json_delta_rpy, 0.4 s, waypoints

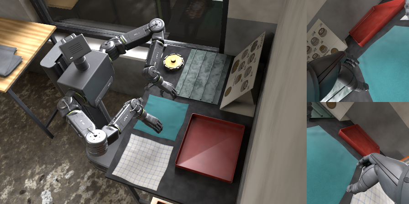R 453 -52 72, 0 0 -100, 100 5 0, 60, tips 13 3 105, 18 76 106, 3 76 105, -10 76 102, -23 78 90. L 444 159 72, 0 0 -100, -100 -5 0, 59, tips 12 -3 105, 18 -75 105, 4 -75 106, -10 -76 102, -22 -74 92. Base. Camera 949 -679 1422, -35 47 -81, 90 42 -14

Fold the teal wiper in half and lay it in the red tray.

{"right": {"position": {"x": -2.9, "y": 2.8, "z": -60.8}, "rotation": {"roll": 0.1, "pitch": -0.4, "yaw": -0.5}, "grip": 0.75, "thumb": {"thumb_x": 0.1, "thumb_y": -0.3, "thumb_z": 0.0}, "index": {"index_x": 0.0, "index_y": 0.2, "index_z": 0.0}, "middle": {"middle_x": 0.0, "middle_y": 0.2, "middle_z": 0.0}, "ring": {"ring_x": 0.0, "ring_y": -0.7, "ring_z": 0.0}, "little": {"little_x": 0.1, "little_y": -0.1, "little_z": 0.0}}, "left": {"position": {"x": -1.8, "y": 1.9, "z": -60.8}, "rotation": {"roll": 0.0, "pitch": -0.4, "yaw": -0.9}, "grip": 0.74, "thumb": {"thumb_x": 0.1, "thumb_y": 0.3, "thumb_z": 0.0}, "index": {"index_x": 0.0, "index_y": -0.2, "index_z": 0.0}, "middle": {"middle_x": 0.0, "middle_y": -0.2, "middle_z": 0.0}, "ring": {"ring_x": 0.0, "ring_y": -0.2, "ring_z": 0.0}, "little": {"little_x": -0.7, "little_y": -3.0, "little_z": -1.2}}}
